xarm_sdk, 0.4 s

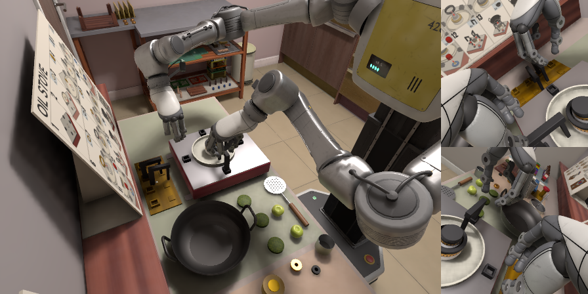R 645 -262 162, -1 1 -100, 3 100 1, 19, tips 16 33 134, 25 69 135, 7 68 135, -11 44 71. L 547 -128 168, 2 -10 -100, -99 14 -3, 25, tips 15 -29 134, 26 -71 136, 7 -71 135, -11 -45 65. Base. Camera 799 350 699, -32 -64 -69, -90 44 1
right.set_servo_cartesian([644.8, -261.7, 161.6, 179.6, -0.5, 178.0])
right.set_gripper_position(155)
right.move_thumb(15.7, 33.2, 133.9)
right.move_index(25.3, 68.5, 135.3)
right.move_middle(7.0, 68.3, 135.0)
right.move_ring(-10.6, 43.9, 71.1)
left.set_servo_cartesian([547.5, -128.3, 168.0, -178.0, -5.3, -98.4])
left.set_gripper_position(207)
left.move_thumb(15.1, -29.3, 134.1)
left.move_index(25.6, -70.9, 135.9)
left.move_middle(6.8, -70.7, 135.4)
left.move_ring(-11.1, -45.0, 64.5)
base.move(0.0, 0.0, 0.0)

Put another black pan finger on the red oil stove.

right.set_servo_cartesian([719.9, -229.8, 138.8, 179.8, 0.1, 177.5])
right.set_gripper_position(158)
right.move_thumb(15.8, 32.8, 134.0)
right.move_index(25.4, 68.7, 135.3)
right.move_middle(6.9, 68.3, 135.1)
left.set_servo_cartesian([589.9, -48.8, 167.0, -175.2, -4.0, -127.2])
left.set_gripper_position(216)
left.move_thumb(15.5, -29.7, 134.1)
left.move_index(25.6, -72.5, 135.9)
left.move_middle(6.8, -71.9, 135.5)
left.move_ring(-11.1, -44.0, 70.5)
base.move(0.1, 0.1, 0.0)
